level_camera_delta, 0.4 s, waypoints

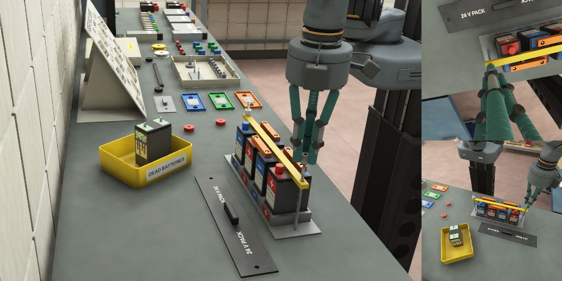R 182 392 747, 1 100 1, -71 0 71, 14. Camera 561, 2 45 90, 100 -4 0

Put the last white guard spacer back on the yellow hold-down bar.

R501507500500500500495
